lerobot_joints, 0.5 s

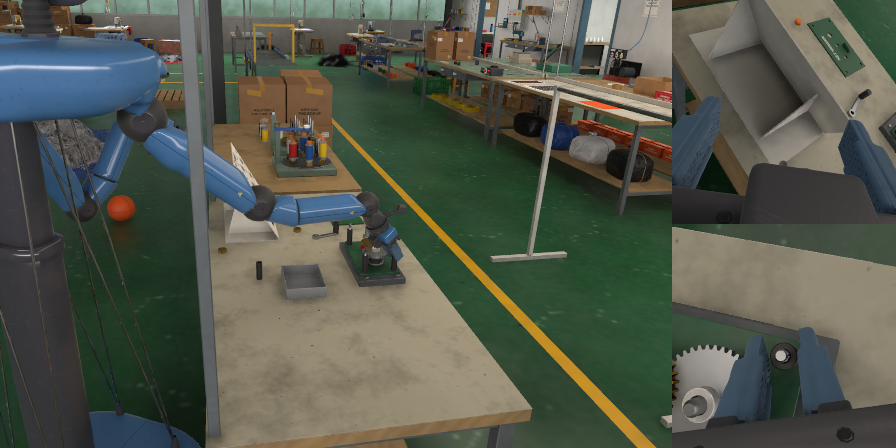R joints 51 43 48 9 -58 164, 553 -745 886, 44 -33 -84, -60 -80 0, 25. L joints -23 21 129 0 -93 17, 581 5 1158, 77 -33 -54, -22 -94 25, 94. Torso joints 686. Base. Camera -1026 -1068 1621, 88 29 -37, 32 -95 3
{"right_j1.pos": 50.6, "right_j2.pos": 42.6, "right_j3.pos": 47.7, "right_j4.pos": 8.8, "right_j5.pos": -58.0, "right_j6.pos": 164.0, "right_grip.pos": 26, "left_j1.pos": -22.9, "left_j2.pos": 20.8, "left_j3.pos": 128.9, "left_j4.pos": -0.1, "left_j5.pos": -92.6, "left_j6.pos": 17.4, "left_grip.pos": 100, "t1.pos": 685.9, "forward.pos": 0.0, "left.pos": 0.0, "turn_left.pos": 0.0}

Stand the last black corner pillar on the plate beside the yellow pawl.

{"right_j1.pos": 50.6, "right_j2.pos": 41.3, "right_j3.pos": 56.6, "right_j4.pos": 8.5, "right_j5.pos": -65.6, "right_j6.pos": 164.7, "right_grip.pos": 26, "left_j1.pos": -22.8, "left_j2.pos": 20.8, "left_j3.pos": 128.9, "left_j4.pos": 0.0, "left_j5.pos": -92.6, "left_j6.pos": 17.4, "left_grip.pos": 100, "t1.pos": 686.0, "forward.pos": -0.2, "left.pos": -0.1, "turn_left.pos": 0.0}
